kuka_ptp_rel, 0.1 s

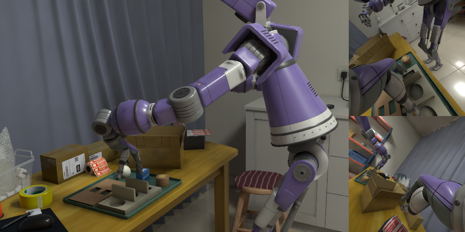R joints 29 51 -11 97 115 -56 -70, 468 -205 221, 25 52 -82, 36 74 57, 6, tips 15 33 125, 24 52 126, 7 57 126, -10 40 66. L joints 61 57 -44 57 96 -91 -105, 419 437 108, -7 14 -99, 11 98 13, 96, tips 15 12 123, 23 -106 124, 6 -106 125, -10 -41 66. Torso joints 483. Base. Camera -400 1697 682, 43 -87 -24, -90 -44 -3

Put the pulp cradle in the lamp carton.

R: GRIP(0.0)
R: SET_thumb({thumb_x 0.2, thumb_y 1.5, thumb_z 0.0})
R: SET_middle({middle_x 0.0, middle_y -2.5, middle_z 0.0})
L: PTP_REL {A1 -0.09, A2 -0.25, A3 -0.04, A4 -0.31, A5 -0.12, A6 0.19, A7 -0.19}
